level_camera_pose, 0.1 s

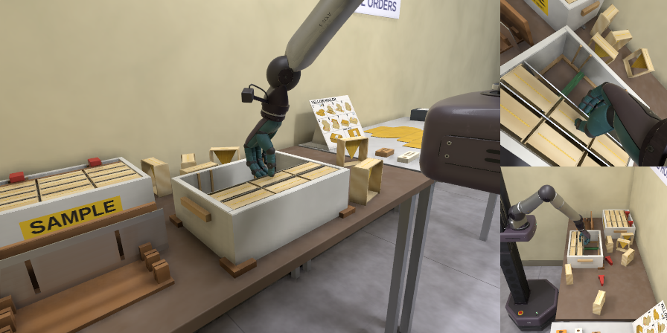R 26 234 669, 20 94 -29, -69 34 63, 20, tips 15 29 124, 21 65 125, 4 64 125, -13 65 122, -28 67 109. Base. Camera 1145, -1 31 95, 100 5 0
R507559417520594471431534563020t500500500i500500500m500500500r500500500l500500500 B500500500

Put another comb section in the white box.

R506558418520594471431534563021
